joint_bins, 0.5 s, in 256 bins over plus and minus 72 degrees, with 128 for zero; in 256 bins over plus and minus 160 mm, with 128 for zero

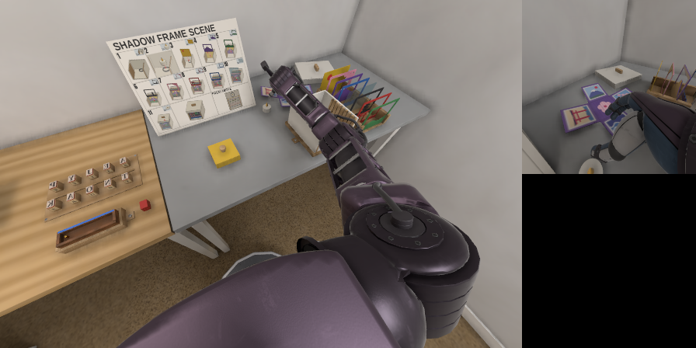R joints 54 37 -38 66 14 -68 102, 687 -365 68, 57 16 -81, 27 -96 0, 52, tips 12 7 104, 20 72 106, 5 72 105, -8 34 55, -18 33 50. Torso joints 595. Base. Camera 114 -31 501, 48 -22 -85, -42 -91 0

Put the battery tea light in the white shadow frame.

117 132 129 157 124 110 139 164 128 128 128 128 128 128 128 128 128 128 128 128 128 128 128 128 128 128 128
